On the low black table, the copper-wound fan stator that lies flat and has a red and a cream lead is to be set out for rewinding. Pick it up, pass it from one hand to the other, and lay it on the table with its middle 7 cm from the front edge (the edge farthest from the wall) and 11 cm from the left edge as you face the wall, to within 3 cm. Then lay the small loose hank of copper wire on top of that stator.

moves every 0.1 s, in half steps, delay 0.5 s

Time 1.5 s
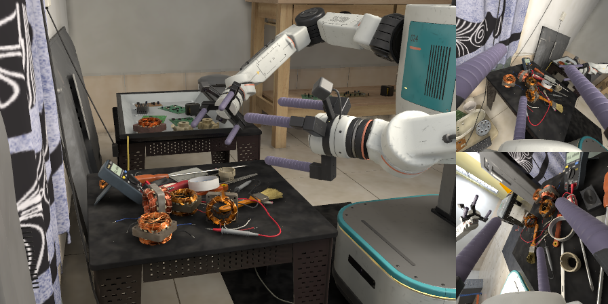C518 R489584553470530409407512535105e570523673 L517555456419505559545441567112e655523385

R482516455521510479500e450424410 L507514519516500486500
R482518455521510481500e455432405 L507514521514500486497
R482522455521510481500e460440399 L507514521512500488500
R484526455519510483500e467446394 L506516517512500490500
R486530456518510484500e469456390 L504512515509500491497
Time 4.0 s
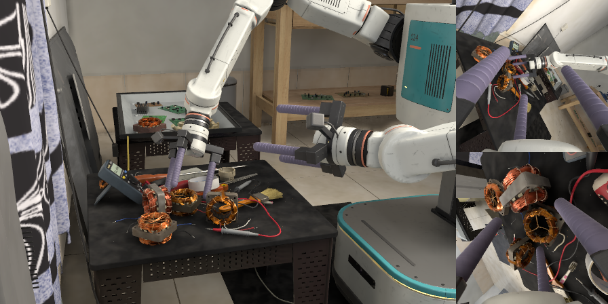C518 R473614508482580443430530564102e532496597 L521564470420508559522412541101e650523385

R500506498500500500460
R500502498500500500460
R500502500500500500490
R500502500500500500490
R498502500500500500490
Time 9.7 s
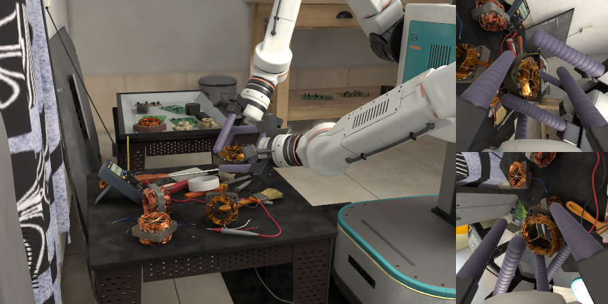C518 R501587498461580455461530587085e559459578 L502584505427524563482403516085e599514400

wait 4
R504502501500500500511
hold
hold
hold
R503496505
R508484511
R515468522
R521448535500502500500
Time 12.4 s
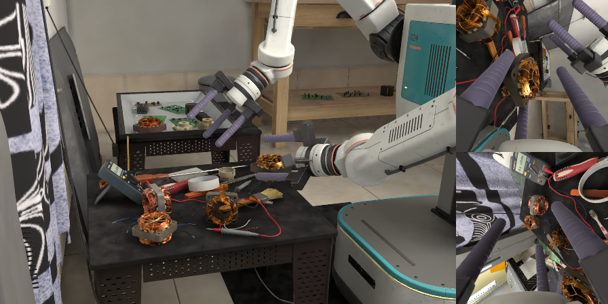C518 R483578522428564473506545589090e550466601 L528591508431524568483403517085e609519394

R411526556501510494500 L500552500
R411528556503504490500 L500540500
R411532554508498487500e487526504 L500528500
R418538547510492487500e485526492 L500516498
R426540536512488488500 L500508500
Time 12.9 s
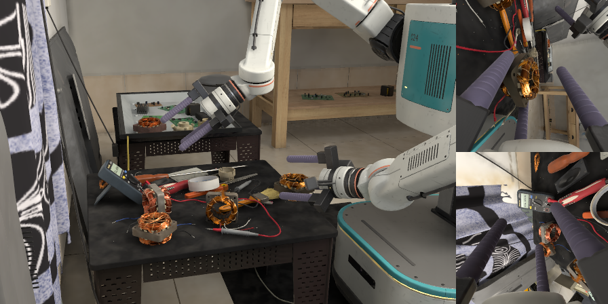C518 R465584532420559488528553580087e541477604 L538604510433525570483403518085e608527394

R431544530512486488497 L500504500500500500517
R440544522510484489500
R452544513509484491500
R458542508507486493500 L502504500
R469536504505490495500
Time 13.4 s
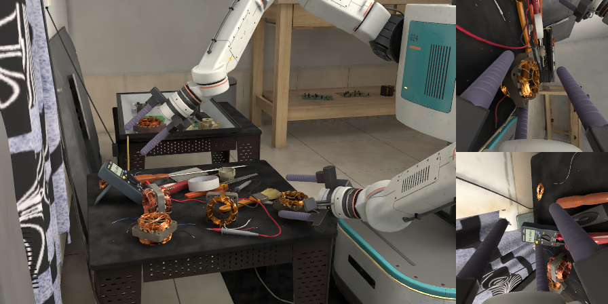C518 R440593547426567494535546582083e537486606 L538614509433525570483403518085e605534395

R479526503505494497500
R490512501502496498500
hold
hold
hold
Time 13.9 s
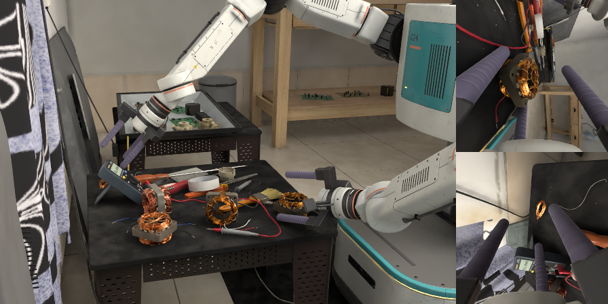C518 R423606553435576491527534590080e530500600 L538614509433525570483403518102e605534396

hold
R494510499500502500500 L507498493
R484518498500506500500 L514496484
R472530496500510500500 L526492473
R462538497500512500500 L536486463500500500505
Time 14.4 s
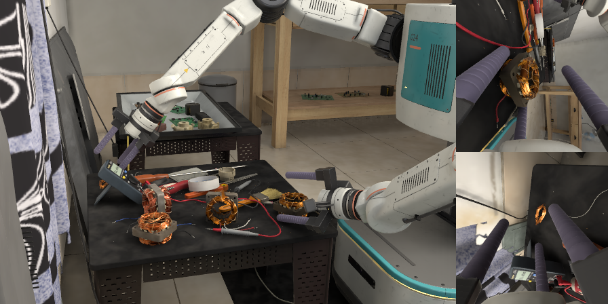C518 R421608553436577490525532591080e530502600 L538614509433525570483403518102e605534396

R466538495500510500500 L543480452e575472469
R472532498 L550474449502502500511e589470469
R478522497 L545472454
R486518500500500502488 L536474463500500500500
R496510501 L526480473
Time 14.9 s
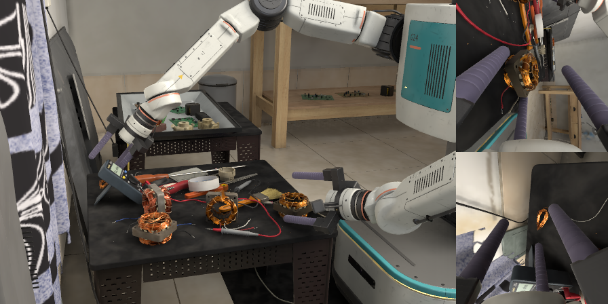C518 R415615552436577494531532590080e527512595 L544612503433525570483403518103e614531391

R502510502500500500500 L516488484
L507496493
hold
hold
R500506500500500500492
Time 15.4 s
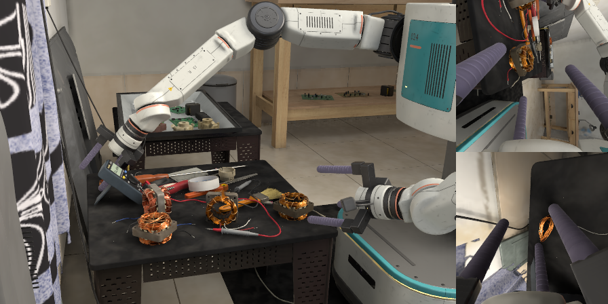C518 R411620552436577496533532589069e526521591 L555605492433525570483403518114e638525385

hold
R500504500
hold
R500502500
R500494500
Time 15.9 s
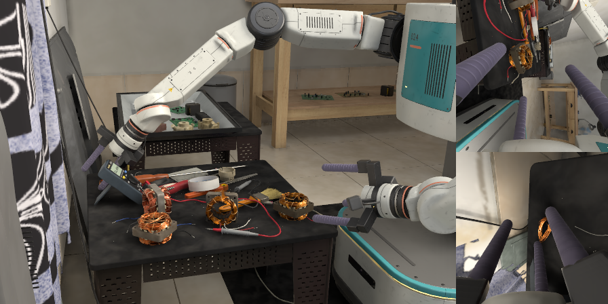C518 R411620552436577496533532589064e526521591 L556604491433525571483403517114e640525385

R502482500
R506464501
R508456501
R508462501
R508474501
R504488501
R502498500
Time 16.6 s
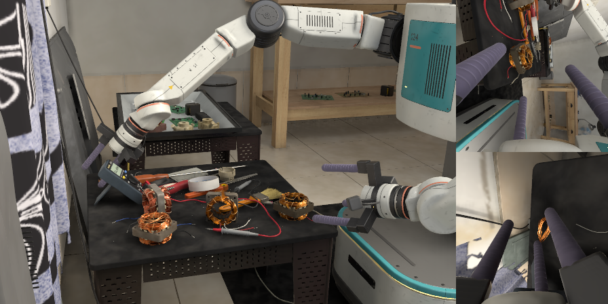C518 R411616551436577496533532589064e527517592 L556604491434525571483403517114e640525385

hold
R500500500
hold
hold
hold
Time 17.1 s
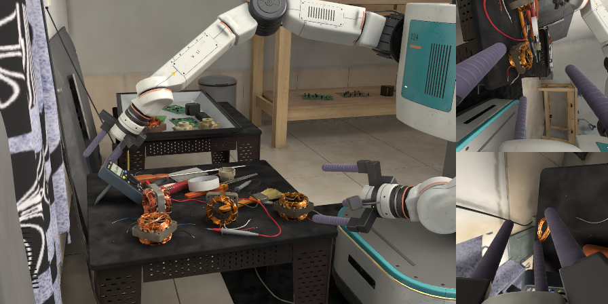C518 R413610552436577496533532589064e527511594 L556604491434525571483403517114e640525385

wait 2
R502488500e503486496
R506470499
R513446496
R521432493
R545430484500496500500
R568442476500494500500
R583468470500492498500
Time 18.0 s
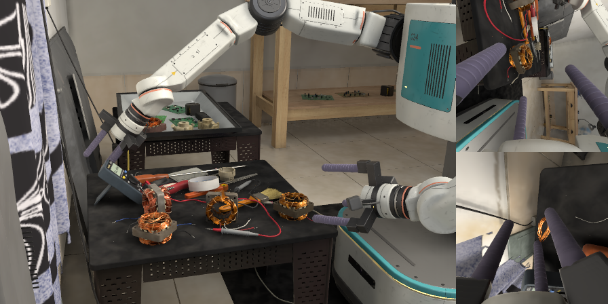C518 R413607551436577496533532589064e528508594 L556604491434525571483403517114e640525385

R594494465500490498500e531436496
R598508466500488498500
R598510464500488498500
R598514464500490500500
R598514464500490500500
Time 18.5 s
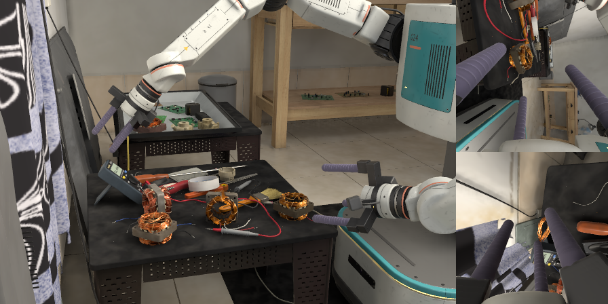C518 R423591548435576494530533590064e533492598 L556604491434525571483403517114e640525385

R598512464500488498500
R598510464500488498500e514478502
R596510463500488500500e512480498
R596512463500490500500
R596512463500490498500
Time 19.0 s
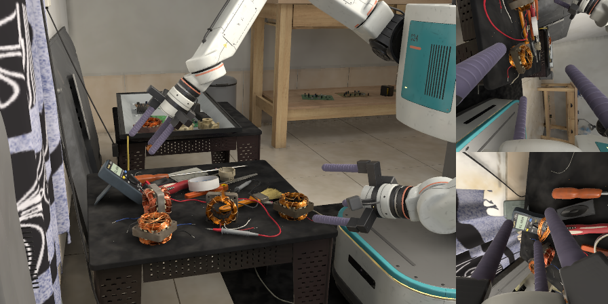C518 R453592537437576488520532592064e542476598 L556604491434525571483403517114e640525385

R598510464500488498500
R598510466500488500500e508490485
R596512463500488500500e507490477
R596512463500490498500e506494475
R596510465500490498500e504494470 Le496496501
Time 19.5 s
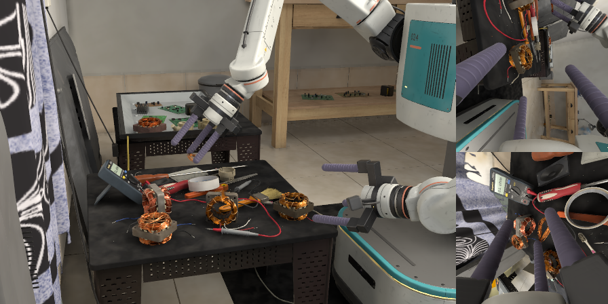C518 R480594527438576481511532594064e545472598 L556604491434525571483403517114e640525385

R596510463498488500500e503496462
R596516463498490500500e503500454
R596522465500492500500e500508443
R589528469500492500500e499514435
R572538474
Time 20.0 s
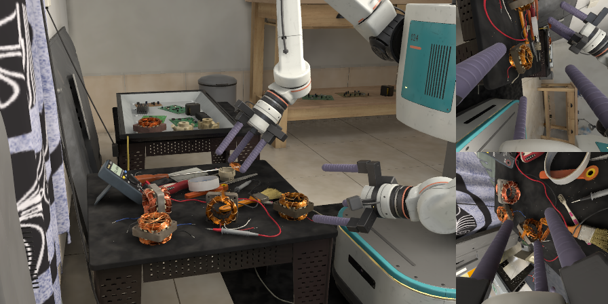C518 R507596517441577475501531595064e547470592 L556604491434525571483403517114e640525385

R551546481
R528542490
R508530497e483530489
R502518500e485520504
hold
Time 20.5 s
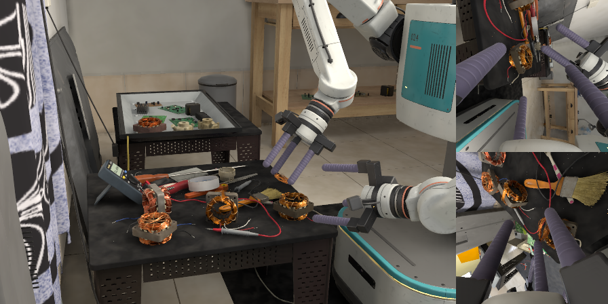C518 R531600508443576470493532595064e547471579 L556604491433525571483403517114e640525385

hold
hold
R500504502500500498510
R500504502500500498507
R500504502500500500500
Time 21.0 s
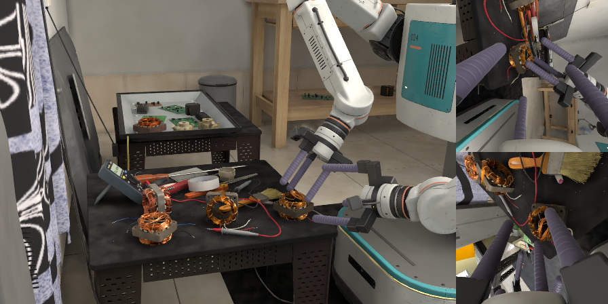C518 R539609505443576470492532594064e543479570 L556604491433525571483403517114e640525385

hold
hold
R498506500
R498498500500500500505
R500484502
R499462506498500500520
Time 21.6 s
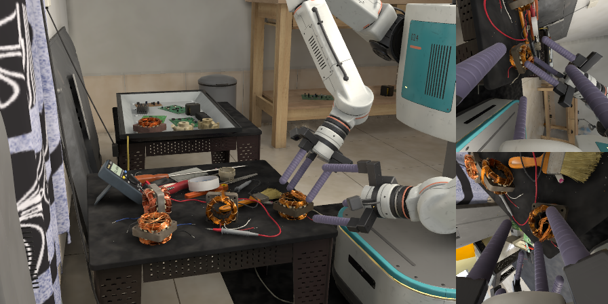C518 R539609505443577470492532595071e543479570 L556604491433525571483403517114e640525385

R498440512e523448550
R495428520500500500518e533438563
R491424523e536440574
R489436521500500498509e533452565
R492458515e526468546
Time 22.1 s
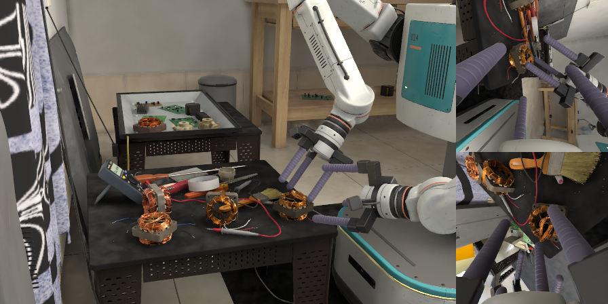C518 R539606506443577470492531595081e545476573 L556604491434525571483403517114e640525385

R497478508
R499492504
R498500502
hold
hold
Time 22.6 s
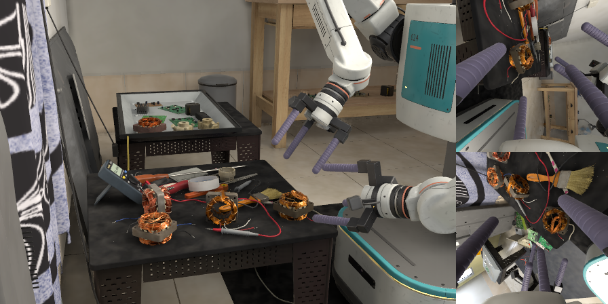C518 R537587511444577470493532594116e553462590 L556604491434525571483403517114e640525385

hold
hold
hold
hold
hold
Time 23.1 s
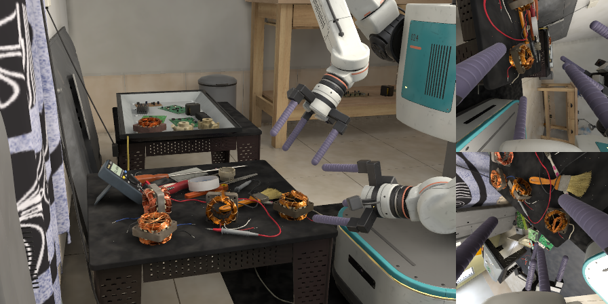C518 R537585512444577470492532595116e554462591 L556604491433525571483403517114e640525385

hold
hold
hold
hold
hold
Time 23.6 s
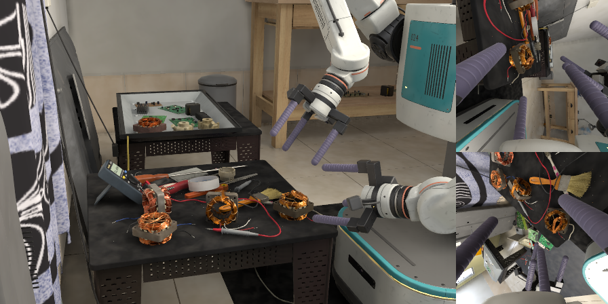C518 R537585512444577470493532595116e554462591 L556604491433525571483403517114e640525385

hold
hold
hold
hold
hold
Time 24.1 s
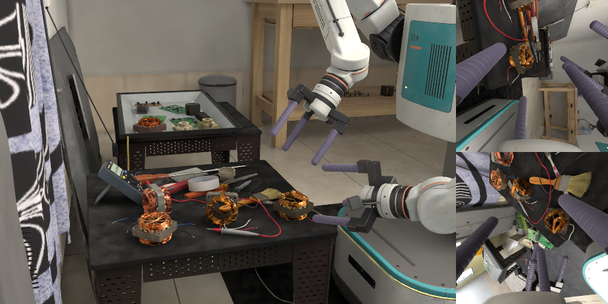C518 R537585512444577470493532595116e554462591 L556604491433525571483403517114e640525385

done
